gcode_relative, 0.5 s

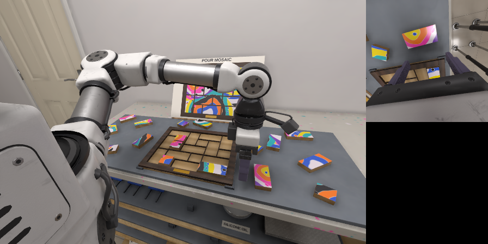R 568 -197 63, -1 1 -100, -100 -3 1, 91. Base. Camera 194 -193 389, 81 35 -47, 35 -93 -9

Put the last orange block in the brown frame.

G91 G1 X4.0 Y-43.5 Z-10.8 A0.1 B0.1 C0.6 S91.0
